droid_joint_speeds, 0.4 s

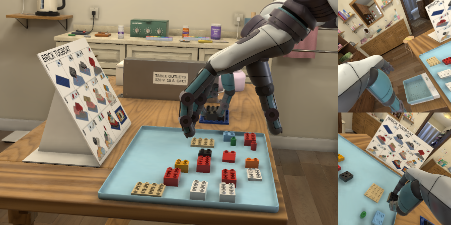R joints 141 49 -106 120 60 -63 70, 732 -105 88, 2 1 -100, 98 19 3, 12, tips 21 35 153, 23 81 154, 9 55 79. L joints 104 98 -50 123 76 -77 46, 582 542 215, 0 0 -100, -94 -33 0, 119, tips 22 14 152, 30 -130 154, 6 -130 154. Torso joints 283. Base. Camera 458 1436 438, 24 -94 -23, -97 -26 4

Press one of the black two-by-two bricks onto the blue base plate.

[0.06, 0.42, -0.05, -0.06, 0.14, 0.18, -0.47, 1.00, 0.000, 0.000, 0.000, 0.000, 0.000, 0.000, 0.000, 0.000, 0.000, 0.00, 0.00, 0.00, 0.00, 0.01, 0.00, 0.00, 0.00, 0.000, 0.000, 0.000, 0.000, 0.000, 0.000, 0.000, 0.000, 0.000, -0.003, 0.000, 0.000, 0.000]
